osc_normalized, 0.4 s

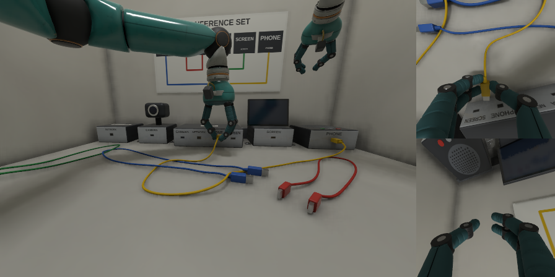R 795 -172 1130, 78 -12 -62, 16 99 1, 20, tips 0 -19 146, 12 18 147, -12 18 147. L 584 105 910, 5 -3 -100, 17 99 -2, 8, tips 0 13 145, 12 -11 146, -12 -13 146. Base. Head 16 12. Camera 188 26 986, 94 27 -21, 27 -96 0

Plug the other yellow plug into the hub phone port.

[0.000, 0.000, 0.000, 0.000, 0.000, 0.000, 0.69, 0.000, 0.000, 0.000, 0.000, 0.000, 0.000, 0.000, 0.000, 0.000, 0.087, 0.097, -0.105, -0.032, -0.020, 0.341, 1.00, 0.000, 0.000, 0.000, 0.000, 0.000, 0.000, 0.000, 0.000, 0.000, 0.000, 0.000, 0.000, 0.000, 0.000]
